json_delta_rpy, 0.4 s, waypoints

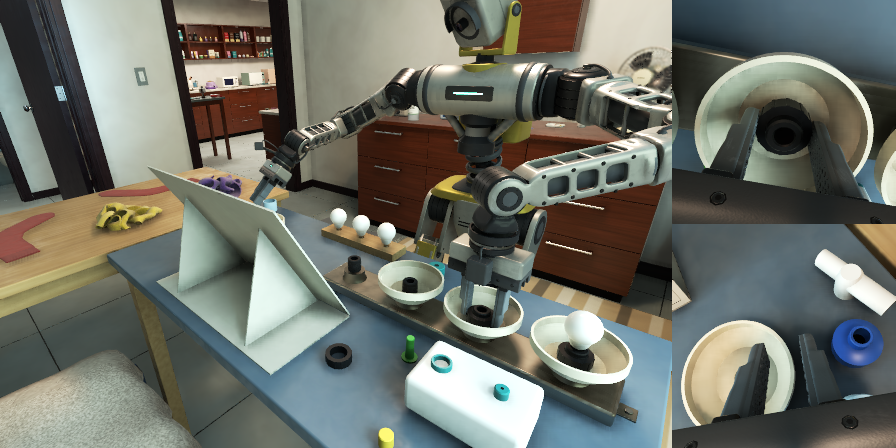R 424 -478 82, 66 -21 -72, -29 -96 0, 27. L 485 239 65, 0 0 -100, 2 100 0, 42. Base. Camera 999 422 450, -65 -65 -40, -69 72 -4

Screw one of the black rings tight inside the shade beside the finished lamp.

{"right": {"position": {"x": 0.6, "y": 0.6, "z": 0.9}}, "left": {"position": {"x": -0.7, "y": -0.7, "z": 0.6}, "rotation": {"roll": 0.0, "pitch": 0.0, "yaw": -24.8}, "grip": 0.52}, "base": {"forward": -0.3, "left": 0.0, "turn_left": 0.0}}
